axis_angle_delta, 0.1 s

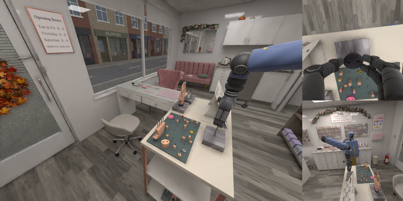R 755 -209 1001, 0 0 -100, -91 41 0, 48, tips 0 -36 176, 15 37 178, -15 33 178. Camera 142 26 1413, 83 30 -47, 34 -94 0

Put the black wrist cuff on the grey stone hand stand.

position: -0.1 0.0 -0.7; rotation: 0.16 0.67 0.72 0.1; gripper: 3.4; thumb: 0.0 0.8 -0.2; index: 0.0 -0.8 -0.1; middle: 0.0 -0.6 -0.1
